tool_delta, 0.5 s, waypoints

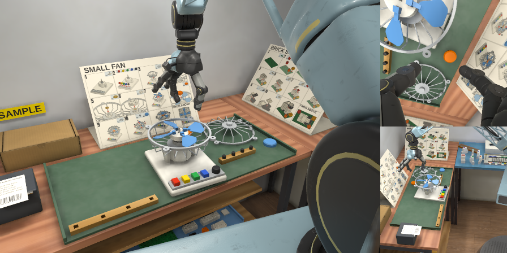R -10 390 946, 0 100 0, -74 0 68, 71, tips 0 -54 176, 30 125 157, 0 40 178, -30 125 157. Camera 566, 1 46 89, 100 -1 0

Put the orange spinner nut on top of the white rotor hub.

R477520552500500423487t500509500i500496503m500494500r500496503
